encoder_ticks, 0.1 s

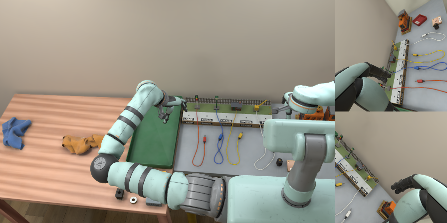R joints 124 52 -90 127 -128 93 -104, 402 -39 327, 0 0 -100, 100 0 0, 81, tips 13 -10 103, 18 89 104, 3 90 105. L joints 25 85 -7 109 125 -83 4, 435 358 256, -3 4 -100, -68 73 5, 81, tips 13 10 103, 18 -89 104, 3 -89 105. Torso joints 275. Camera -347 192 1236, 62 16 -77, 11 -99 -11
3453,2640,1020,3488,589,3102,862,81,13,-10,103,18,89,104,3,90,105,2338,3015,1965,3289,3471,1101,2091,81,13,10,103,18,-89,104,3,-89,105,275

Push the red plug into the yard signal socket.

3455,2641,1021,3488,591,3103,861,81,13,-10,103,18,89,104,3,90,105,2446,2956,1798,3262,3493,1147,1854,81,13,10,103,18,-89,104,3,-89,105,274
